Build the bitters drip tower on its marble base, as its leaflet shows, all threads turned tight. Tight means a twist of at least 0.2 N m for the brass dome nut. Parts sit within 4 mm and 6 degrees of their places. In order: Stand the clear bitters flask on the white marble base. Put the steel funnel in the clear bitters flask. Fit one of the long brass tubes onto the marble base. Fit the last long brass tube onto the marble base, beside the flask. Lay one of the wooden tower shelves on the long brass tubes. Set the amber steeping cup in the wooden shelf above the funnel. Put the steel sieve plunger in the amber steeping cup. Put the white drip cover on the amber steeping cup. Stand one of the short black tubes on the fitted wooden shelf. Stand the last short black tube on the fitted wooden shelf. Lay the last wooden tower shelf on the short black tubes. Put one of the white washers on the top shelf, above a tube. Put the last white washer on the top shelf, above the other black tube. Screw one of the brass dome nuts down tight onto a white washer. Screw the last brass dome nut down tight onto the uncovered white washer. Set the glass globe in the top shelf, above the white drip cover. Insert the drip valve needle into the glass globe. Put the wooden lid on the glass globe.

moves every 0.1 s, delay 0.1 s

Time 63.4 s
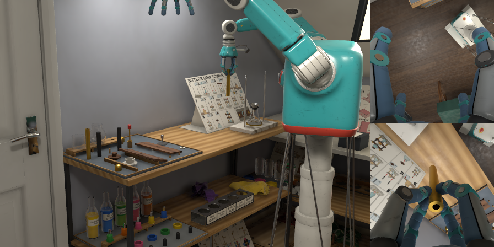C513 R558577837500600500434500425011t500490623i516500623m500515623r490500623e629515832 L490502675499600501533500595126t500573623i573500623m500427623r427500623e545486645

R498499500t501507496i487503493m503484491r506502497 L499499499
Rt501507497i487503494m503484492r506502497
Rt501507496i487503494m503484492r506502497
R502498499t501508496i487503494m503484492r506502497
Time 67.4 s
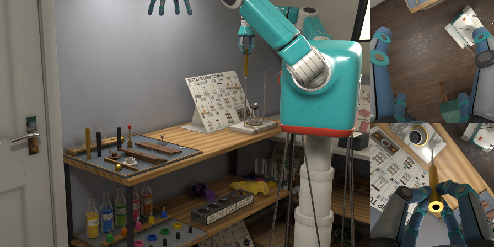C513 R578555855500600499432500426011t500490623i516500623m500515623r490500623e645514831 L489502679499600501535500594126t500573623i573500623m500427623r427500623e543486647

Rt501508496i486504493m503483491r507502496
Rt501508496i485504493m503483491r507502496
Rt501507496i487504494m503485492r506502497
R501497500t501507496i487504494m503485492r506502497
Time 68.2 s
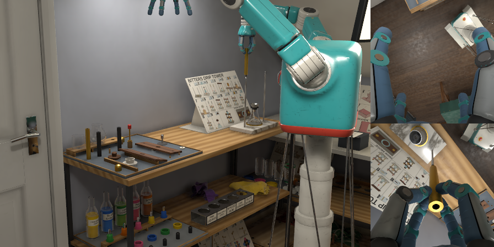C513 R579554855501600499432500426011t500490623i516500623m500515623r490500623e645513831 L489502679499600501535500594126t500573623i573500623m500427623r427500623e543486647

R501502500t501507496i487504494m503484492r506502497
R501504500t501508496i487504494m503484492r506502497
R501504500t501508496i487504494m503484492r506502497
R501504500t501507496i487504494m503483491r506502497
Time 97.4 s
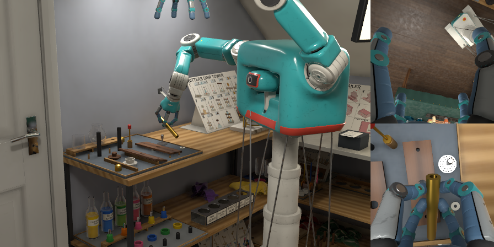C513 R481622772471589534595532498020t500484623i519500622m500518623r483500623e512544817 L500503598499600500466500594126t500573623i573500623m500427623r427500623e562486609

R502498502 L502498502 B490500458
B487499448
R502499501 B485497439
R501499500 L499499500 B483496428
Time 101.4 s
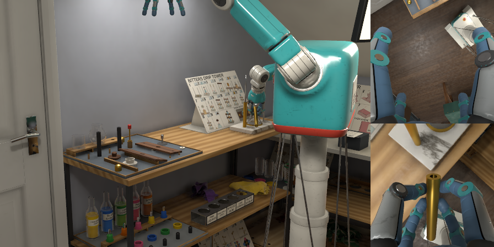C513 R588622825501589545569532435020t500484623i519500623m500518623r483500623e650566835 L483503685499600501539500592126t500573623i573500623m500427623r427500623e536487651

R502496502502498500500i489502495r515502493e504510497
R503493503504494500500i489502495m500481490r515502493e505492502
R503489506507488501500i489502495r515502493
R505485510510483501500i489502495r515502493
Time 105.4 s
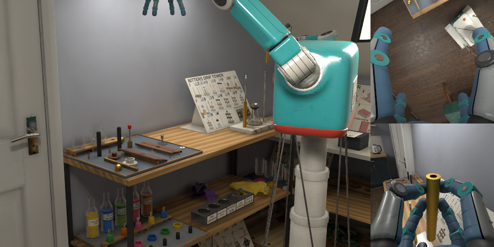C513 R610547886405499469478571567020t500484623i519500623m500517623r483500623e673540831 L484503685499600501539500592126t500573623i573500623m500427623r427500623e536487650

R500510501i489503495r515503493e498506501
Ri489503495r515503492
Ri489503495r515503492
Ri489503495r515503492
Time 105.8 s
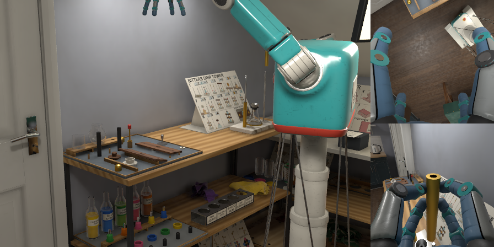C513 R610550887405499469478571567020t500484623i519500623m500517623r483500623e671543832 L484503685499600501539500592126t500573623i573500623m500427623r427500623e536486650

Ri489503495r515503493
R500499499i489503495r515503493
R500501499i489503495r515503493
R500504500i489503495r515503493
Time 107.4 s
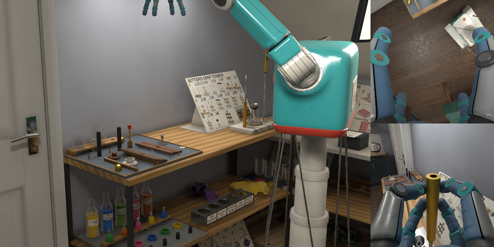C513 R609558888405499469478570567020t500484623i519500623m500517623r483500623e668547833 L484503685499600501539500592126t500573623i573500623m500427623r427500623e536487651

R501504500i489503495r515503493e496500501
R500504500i489503495r515503492e497502502
R500505499i489503495r515503492e498501502
R501504499i489503495r515503493
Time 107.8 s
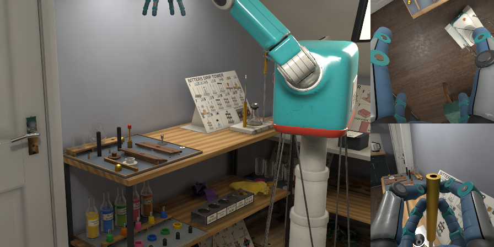C513 R609561888405499469478571567020t500484623i519500623m500517623r483500623e667547833 L484503685499600501539500592126t500573623i573500623m500427623r427500623e536486650

R501503499i489503495r515503493
R501503499i489503495r515503493
R501499500i489503495r515503493
Ri489503495r515503493
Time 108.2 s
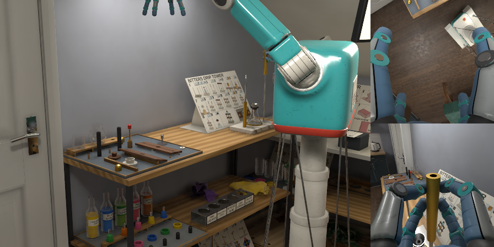C513 R609562887405499469478570568020t500484623i519500623m500517623r483500623e667547833 L484503685499600501539500592126t500573623i573500623m500427623r427500623e536486650

Ri489503495r515503493
Ri489503495r515503493
Ri489503495r515503493
Ri489503495r515503493
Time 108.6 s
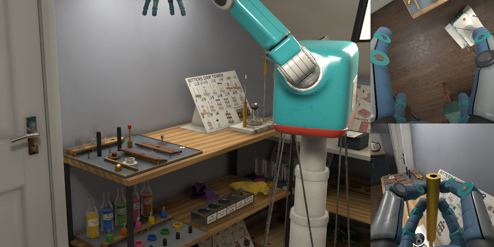C513 R609561887405499469478570567020t500484623i519500623m500517623r483500623e667547833 L484503685499600501539500592126t500573623i573500623m500427623r427500623e536486650

Ri489503495r515503493
Ri489503495r515503493
Ri489503495r515503493
R500499500i489503495r515503493
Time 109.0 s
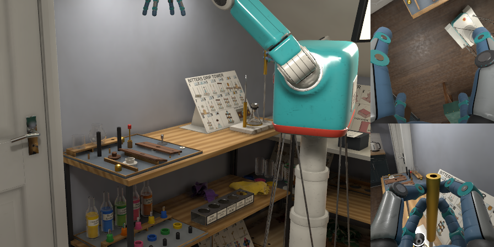C513 R609561887405500469478570567020t500484623i519500623m500517623r483500623e667547833 L484503685499600501539500592126t500573623i573500623m500427623r427500623e536486650

R498499501i489503495r515503493
R497499500i489503495r515503493
R497498498i489503495r515503493
R499498497i489503495m500482490r515503493
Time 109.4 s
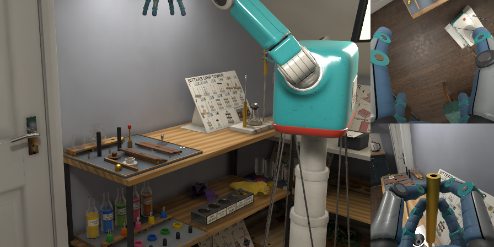C513 R608562888405500469478571567020t500484623i519500623m500517623r483500623e667548833 L484503685499600501539500592126t500573623i573500623m500427623r427500623e536486650

R501498497i489503495r515503493
R501498498i489503495r515503493
R499498500i489503495r515503493
Rt500512493i489503495r514503493
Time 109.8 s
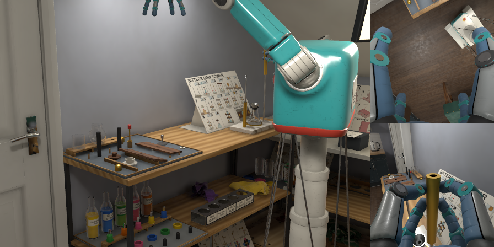C513 R608562887405500469478570568020t500484623i519500623m500518623r483500623e668546833 L484503685499600501539500592126t500573623i573500623m500427623r427500623e536486650

Ri489503495r515503493
Ri489503495m500482491r515503493
Rt500512494i488503495r514503493
Ri488503495r514503493
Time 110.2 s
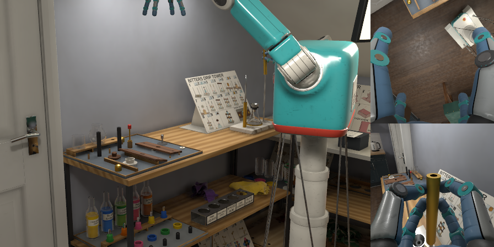C513 R607561887405500469478571567020t500484622i519500623m500517622r483500623e667546833 L484503685499600501539500592126t500573623i573500623m500427623r427500623e536486650

R501499500i488503495r514503493
R501499501i488503495r514503493
R499499501i488503495r514503493
R497499500i488503495r514503493
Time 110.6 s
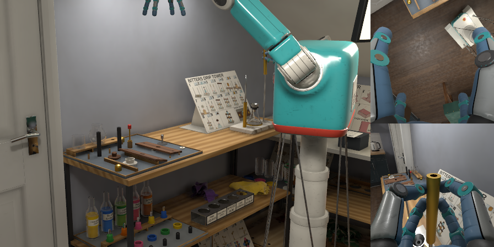C513 R607562887405500469478571567020t500484622i519500623m500517622r483500623e667547833 L484503685499600501539500592126t500573623i573500623m500427623r427500623e536486650

R497498497i488503495r514503494
R498498496i488503495r514503494
R501498497i488503495r514503494
R503498499i488503495r514503494
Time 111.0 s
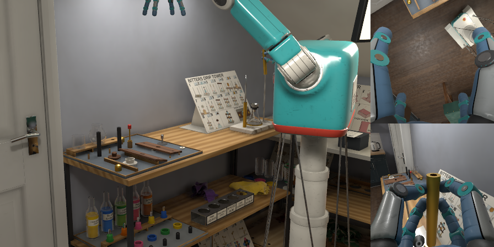C513 R606562887405500469478571567020t500484622i519500623m500518622r483500622e668546833 L484503685499600501539500592126t500573623i573500623m500427623r427500623e536486650

R501499500i488504495r514503494
R498499500i488504495r514504494
Ri488504494r514504493
Ri487504494r514504493
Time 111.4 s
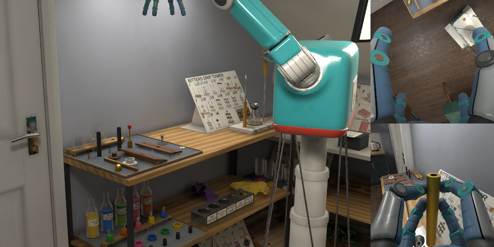C513 R607562887405500469478570568020t500484622i520500623m500518623r483500623e668546833 L484503685499600501539500592126t500573623i573500623m500427623r427500623e536486650

Ri487504494r514504493
Ri487504494r514504494
Ri487504494r514504494
R499498501i487504494m501482491r514504494
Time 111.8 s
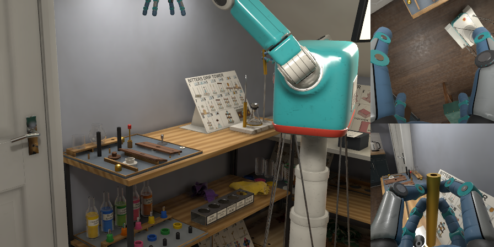C513 R607562887405500469478571567020t500484622i519500623m500518623r483500622e667546833 L484503685499600501539500592126t500573623i573500623m500427623r427500623e536486650

R499499502i487504494m501482491r514504494
R498499500i487504494m501482491r514504493
R498499497i488504494m501482491r514504493
R501498496i487504494m501482491r514504493
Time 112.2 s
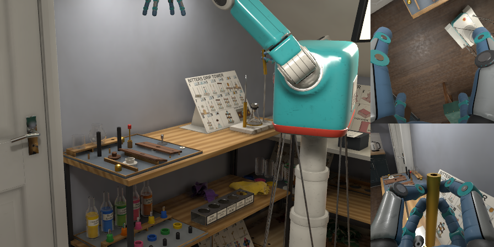C513 R606562887405500469478571567019t500484622i519500623m500517622r483500622e667547833 L484503685499600501539500592126t500573623i573500623m500427623r427500623e536486650

R503498497t500511494i487504494m501482491r514504494
R502498499i487504494m501482491r514504494
R501499501i487504494m501482491r514504494
R499499501i487504494m501482491r514504494
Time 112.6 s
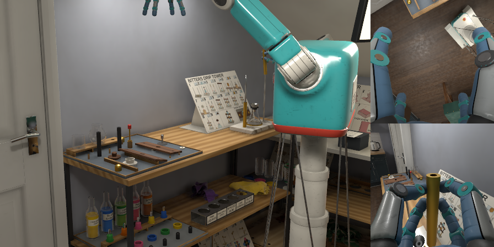C513 R607561886405500469478570568020t500484622i519500623m500518623r483500623e668545833 L484503685499600501539500592126t500573623i573500623m500427623r427500623e536486650

R497499499i487504494m501482491r514504494
Ri487504494m501482491r514504494
Ri487504494m501482491r514504494
Ri487504494m501482491r514504494
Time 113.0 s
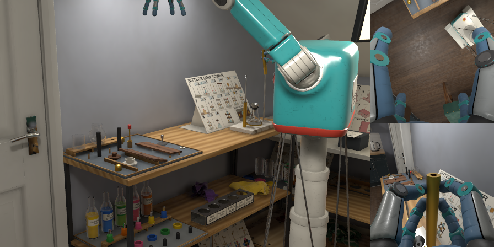C513 R606562886405500469478571567020t500484622i519500623m500518623r483500623e668546833 L484503685499600501539500592126t500573623i573500623m500427623r427500623e536486650

Ri487504493m501482491r514504493
Ri487504493m501482491r514504493
R498498500i487504493m501482491r514504493
R498498501i487504494m501482491r514504494
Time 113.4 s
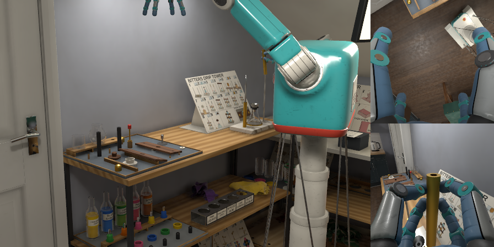C513 R606562887405500469478571567019t500484622i519500623m500518623r483500622e668545833 L484503685499600501539500592126t500573623i573500623m500427623r427500623e536486650

R499499499i488504494m501482491r514504494
R500499496i488504495m501482491r514504494
R502498497i487504494m501483492r514504494
R503498499i487504494m501482491r513504494
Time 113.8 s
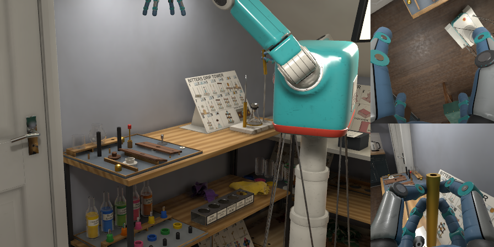C513 R606562886405500470478570568020t500484622i519500623m500518623r483500622e668545833 L484503685499600501539500592126t500573623i573500623m500427623r427500623e536486650

R501499501i487504494m501482491r513504494
R498499502i487504494m501482491r513504494
R497499501i487504494m501482491r513504494
R498499499i488504494m501482491r514504494
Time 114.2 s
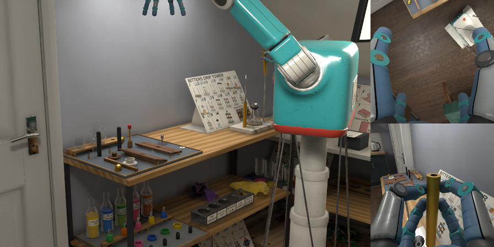C513 R606561887405500469478570567019t500484622i519500623m500517623r483500622e667546833 L484503685499600501539500592126t500573623i573500623m500427623r427500623e536486650

R499499498i488504494m501482491r514504494
Ri487504494m501482491r513504494
Ri487504494m501482491r513504494
Ri487504494m501482491r513504494
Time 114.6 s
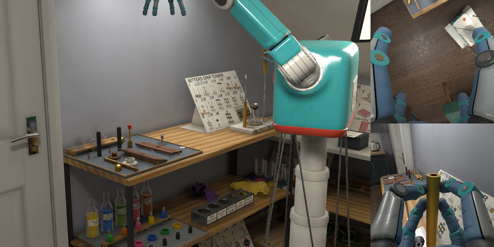C513 R606561887405500469478571567019t500484622i519500623m500517622r483500622e667546833 L484503685499600501539500592126t500573623i573500623m500427623r427500623e536486650

Ri487504494m501482491r513504494
Ri486504494m501482491r513504494
R498499498i486504493m501482491r513504494
R500499497i486504493m501482491r513504494
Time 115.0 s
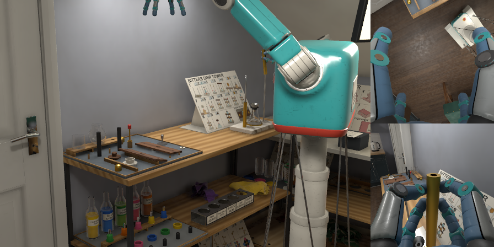C513 R606561887405500469478571567019t500484622i519500623m500517622r483500622e667546833 L484503685499600501539500592126t500573623i573500623m500427623r427500623e536486650

R503499497i486504493m501482491r513504494
R503499499i487504493m501482491r513505494
R501499502i487504494m501482491r513505494
R498499503i487504494m502482491r513505494
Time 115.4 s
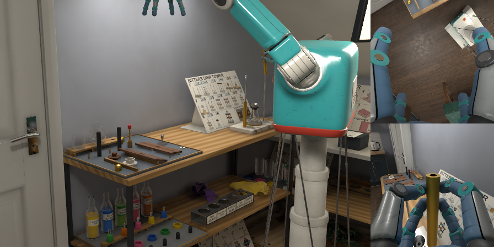C513 R606561886405500469478570568020t500484622i519500622m500518623r483500622e668545833 L484503685499600501539500592126t500573623i573500623m500427623r427500623e536486650

R495499503i488505494m502482491r513505494
R496499500i488505495m502482491r513505494
R500498497i488505495m502483492r513505494
Ri488505495m502483492r513505494
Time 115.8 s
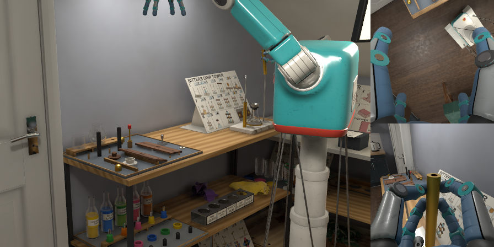C513 R606562887405500469478571567019t500484622i519500623m500517622r483500622e667547833 L484503685499600501539500592126t500573623i573500623m500427623r427500623e536486650

Ri486505493m502483491r513505494
Ri486505493m502482491r513505494
Ri486505493m502482491r513505494
Ri487505494m502483491r513505494
R500498498i487505494m502483491r513505494
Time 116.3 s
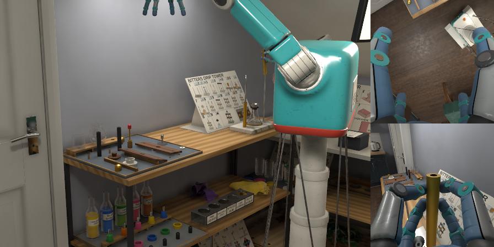C513 R606562887405500469478571567019t500484622i519500622m500517622r483500622e667546833 L484503685499600501539500592126t500573623i573500623m500427623r427500623e536486650

R500498496i487505494m502483491r513505494
R502498497i486505493m502482491r513505494
R504499500i486505494m502482492r512505495
R501499502i486505494m502482492r512505495
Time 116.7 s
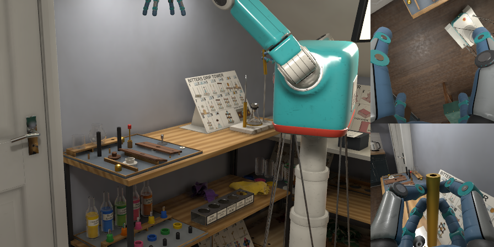C513 R606561886405500469478570568020t500484622i519500622m500518623r483500622e668544833 L484503685499600501539500592126t500573623i573500623m500427623r427500623e536486650

R497499504i487505494m502482492r512505495
R494499502i487505494m502482491r513505494
R493498499i488505494m502483491r513505494
R498498498i488505494m502483491r513505494
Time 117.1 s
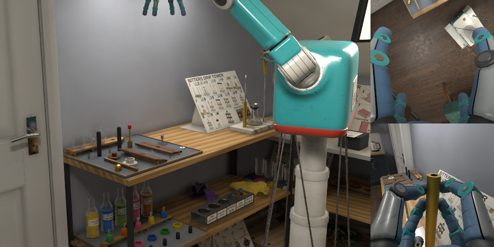C513 R605562887405500469478571567019t500484622i519500623m500517623r483500623e666547833 L484503685499600501539500592126t500573623i573500623m500427623r427500623e536486650

R502498498i488505494m502483491r513505494
R503498498i487505494m502483492r513505494
Ri486505493m502483491r513505494
Ri486505493m502482491r513505494
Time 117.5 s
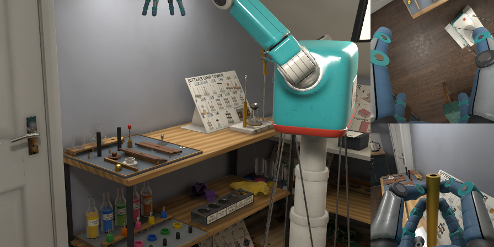C513 R606561887405500469478570567019t500484622i519500622m500518623r483500623e667546833 L484503685499600501539500592126t500573623i573500623m500427623r427500623e536486650

Ri487505494m502482491r513505494
Ri487505494m502482491r513505494
R502499500i487505494m502482491r513505494
R504499501i487505494m502482491r513505494
R501499502i488505494m502482491r513505494
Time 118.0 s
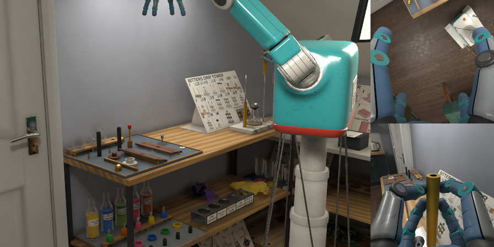C513 R606561887405500469478570568019t500484622i519500622m500518623r483500623e667546833 L484503685499600501539500592126t500573623i573500623m500427623r427500623e536486650

R496499503i488505495m502482491r513505494
R493499500i488505495m502483492r513505494
R493498495t500510495i488505495m502483492r514505494
R498498493i488505495m502483492r514505494
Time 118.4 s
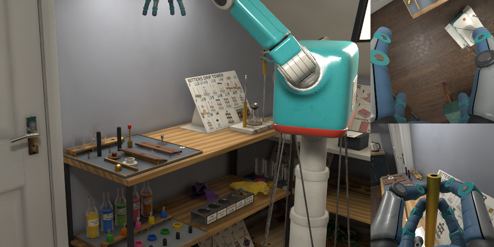C513 R605562888405500469478571567019t500485622i519500622m500517622r483500623e666547834 L484503685499600501539500592126t500573623i573500623m500427623r427500623e536486650

R503498494i488505495m502483492r511505495
R504499498t500504499i492500496m500493497r508500496
R502499502t500492505i507500504m500508505r494500504
R501499503t500496505i504500505m500504505r498500504
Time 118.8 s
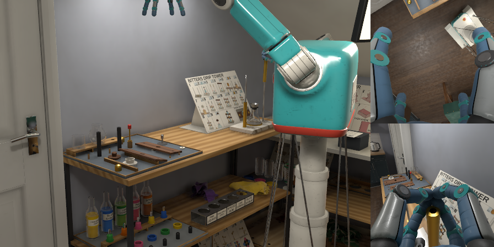C513 R605561886405499469478570567000t500493618i509500619m500506618r492500619e668545833 L483503685499600501539500592126t500573623i573500623m500427623r427500623e536486650

R501498498t500498503i503500504m500503504
Rt500503501i499500502m500499502r502500501
Rt500505500i495500500m500496500r505500500
Ri495500500m500495500r505500500
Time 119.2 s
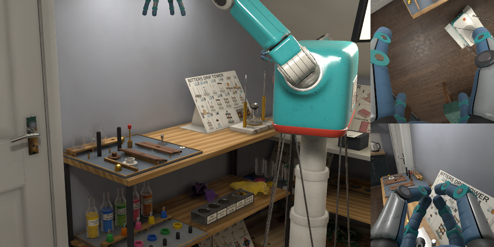C513 R605561886405500469478570567007t500489623i513500623m500510623r490500623e668544833 L484503685499600501539500592126t500573623i573500623m500427623r427500623e536486650

Rt500505500i494500500m500495500r505500500
Rt500505500i495500500m500494500r506500500
Ri494500500m500495499r505500499
R499498501501501501500t500504498i495500498m500494497r506500497
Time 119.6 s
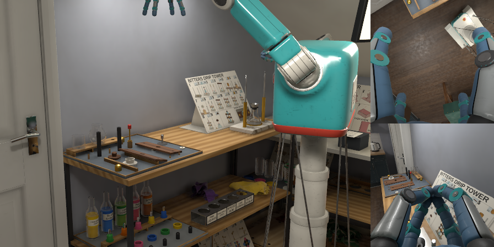C513 R605561886405500469478571567001t500493624i509500624m500508625r492500625e668545833 L484503685499600501539500592126t500573623i573500623m500427623r427500623e536486650

R495497503501502502500t500507497i491500496m500490495r511500495
R491497505502504502500i491500495r510500495
R488496507503505502500t500507497r510500495
R485494509504507503500t500506497i492500496m500491496
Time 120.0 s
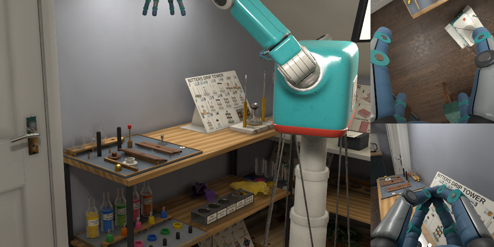C513 R603561887404498472479569569000t500494625i508500625m500506625r493500625e668545833 L484503685499600501539500592126t500573623i573500623m500427623r427500623e536486650

R482493511504509504500m500492496r509500495
R480492512504510504500t500505497e496495502
R477491514505511504500e495496501
R475491515505513504500e496496501
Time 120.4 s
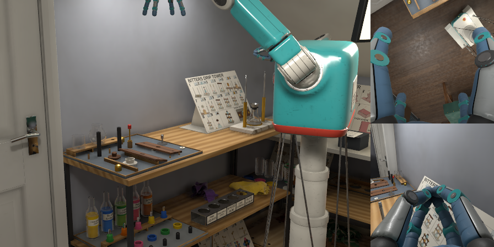C513 R595559892401494484484564575000t500494625i508500624m500506625r493500625e666544833 L484503685499600501539500592126t500573623i573500623m500427623r427500623e536486650

R474492516504514504500t500506497m500491495e496498501
R474491517504515502500m500492495e496497501
R474492517504516501500e495495501
R475493517504516500500e494494500
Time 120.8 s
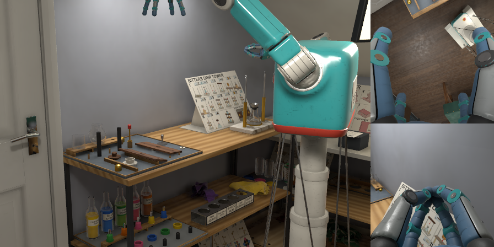C513 R583555900401490503497558582000t500494624i508500624m500506625r493500625e664543834 L484503685499600501539500592126t500573623i573500623m500427623r427500623e536487650

R475495515503517498500t500505497e495494501
R476498513502517495500e496492500
R477499511501517493500r508500496e496493500
R479503508500516491500t500505497e496495500
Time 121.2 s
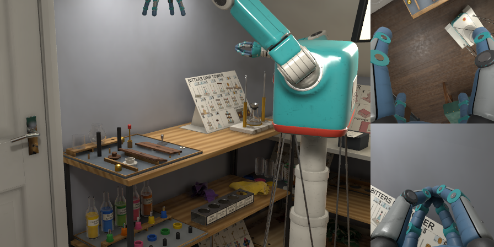C513 R572554908404493527519553582000t500494624i508500624m500506624r493500625e662540834 L484503685499600501539500592126t500573623i573500623m500427623r427500623e536486650

R480507504499515489500e495493500
R482510500498514486500e495492500
R485512495497512483500i493500496m500493496e495492500
R488515489496510481500e495493500
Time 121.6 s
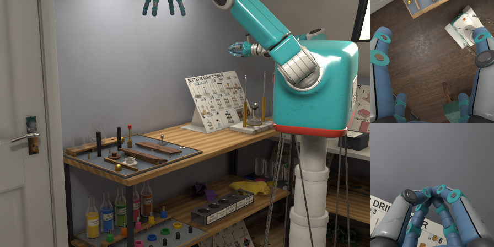C513 R563558910413508548546549574000t500494624i508500624m500506624r493500625e660537834 L484503685499600501539500592126t500573623i573500623m500427623r427500623e536486650

R489517483496508480500
R490520477495505478500t500504497r507500496
R492520472494502477500
R493519465493498477500
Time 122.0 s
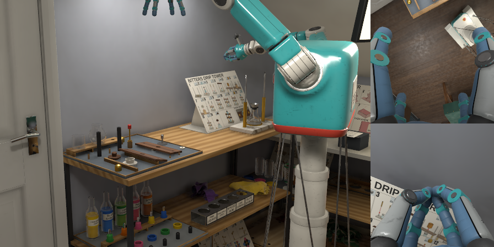C513 R558566904426536556567536565000t500494624i508500624m500507624r493500625e657535834 L484503685499600501539500592126t500573623i573500623m500427623r427500623e536486650

R494518459492495476500r507500496
R496516454492493476500
R497512450492490476500e488495501
R499509447492487476500e487495501
